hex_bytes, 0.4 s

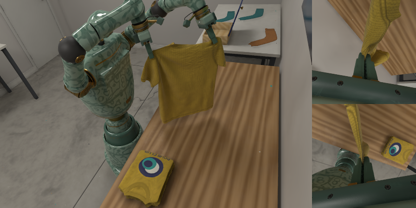R -81 456 839, 17 98 -6, 18 -9 -98, 2. L 209 453 900, 40 88 -25, -15 33 93, 2. Base. Camera 947, -9 66 74, 99 13 0

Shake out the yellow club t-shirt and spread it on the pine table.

89B6B58067D97BDA67FFF7D26A48A5876789A72FFF800800800
